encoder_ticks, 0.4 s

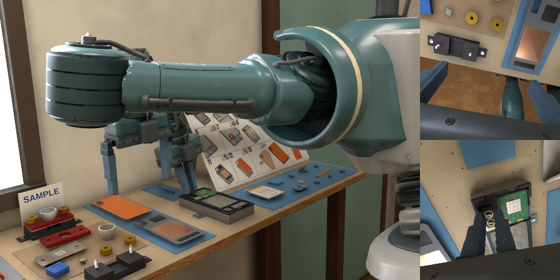R joints 86 -16 -101 50 -85 92 -114, 460 99 49, -11 -17 -98, -1 -98 17, 13. L joints 127 79 -122 129 -83 89 -132, 335 322 154, 0 0 -100, 0 -100 0, 110. Torso joints 354. Base. Camera -340 779 415, 71 -67 -23, -69 -72 -4
3025,1870,903,2614,1078,3093,755,13,3490,2948,657,3511,1109,3060,541,110,354,0,0,2048

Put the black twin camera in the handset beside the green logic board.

3019,1873,899,2619,1074,3087,758,12,3490,2948,658,3511,1109,3060,542,110,354,0,0,2048
